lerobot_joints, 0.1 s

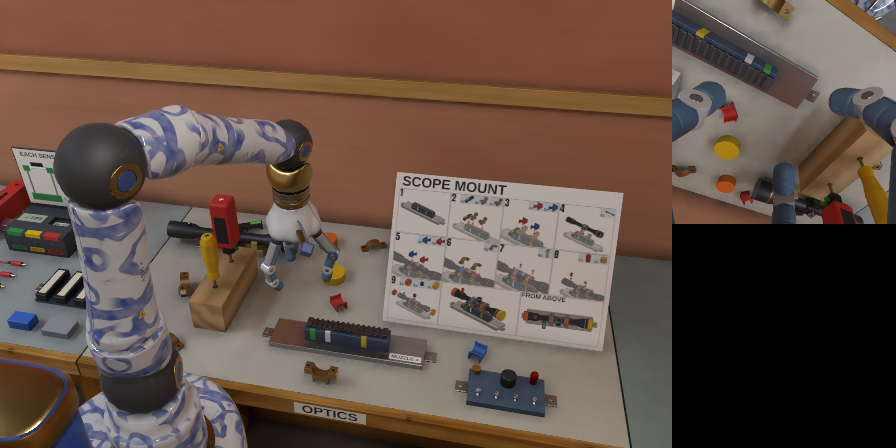R joints -14 -6 -39 120 -2 63 -114, 348 -145 206, 3 2 -100, 1 100 2, 76, tips 0 -52 147, 37 22 147, -37 22 147. Torso joints 487. Base. Camera -489 -423 915, 80 20 -57, 22 -98 -3
{"j1.pos": -13.8, "j2.pos": -5.9, "j3.pos": -39.4, "j4.pos": 120.3, "j5.pos": -2.2, "j6.pos": 63.0, "j7.pos": -114.2, "grip.pos": 54, "thumb_x.pos": 0.0, "thumb_y.pos": -52.4, "thumb_z.pos": 146.7, "index_x.pos": 37.3, "index_y.pos": 21.5, "index_z.pos": 146.9, "middle_x.pos": -37.5, "middle_y.pos": 21.6, "middle_z.pos": 146.9, "t1.pos": 487.2, "forward.pos": 0.0, "left.pos": 0.0, "turn_left.pos": 0.0}

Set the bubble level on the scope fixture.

{"j1.pos": -15.9, "j2.pos": 3.7, "j3.pos": -37.5, "j4.pos": 115.2, "j5.pos": 5.7, "j6.pos": 59.6, "j7.pos": -113.4, "grip.pos": 40, "thumb_x.pos": 0.0, "thumb_y.pos": -43.4, "thumb_z.pos": 146.7, "index_x.pos": 26.3, "index_y.pos": 15.5, "index_z.pos": 146.9, "middle_x.pos": -26.5, "middle_y.pos": 15.5, "middle_z.pos": 146.9, "t1.pos": 487.2, "forward.pos": -0.2, "left.pos": 0.1, "turn_left.pos": 0.0}
